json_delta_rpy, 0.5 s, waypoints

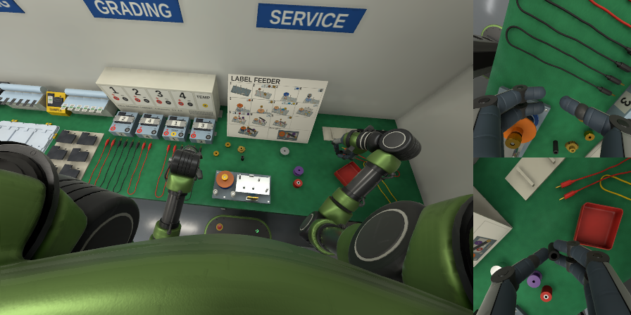R 458 -390 144, 19 -9 -98, -61 -79 -4, 5, tips 0 -12 145, 12 11 146, -12 9 146. L 344 202 85, 0 0 -100, 94 35 0, 18, tips 0 18 130, 12 -17 130, -12 -17 131. Base. Camera 92 5 785, 42 4 -91, 10 -100 0

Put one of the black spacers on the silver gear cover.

{"right": {"position": {"x": -60.5, "y": 207.4, "z": -0.5}, "rotation": {"roll": 5.4, "pitch": 4.9, "yaw": 4.3}, "grip": 0.00, "thumb": {"thumb_x": 0.0, "thumb_y": 7.7, "thumb_z": -3.0}, "index": {"index_x": 0.0, "index_y": -6.6, "index_z": -2.4}, "middle": {"middle_x": 0.0, "middle_y": -5.2, "middle_z": -2.0}}, "left": {"position": {"x": 0.1, "y": 0.1, "z": 0.0}, "thumb": {"thumb_x": 0.0, "thumb_y": -0.4, "thumb_z": -0.1}, "index": {"index_x": 0.0, "index_y": 0.1, "index_z": 0.1}, "middle": {"middle_x": 0.0, "middle_y": 0.1, "middle_z": 0.1}}, "base": {"forward": -0.1, "left": 0.0, "turn_left": 0.0}}
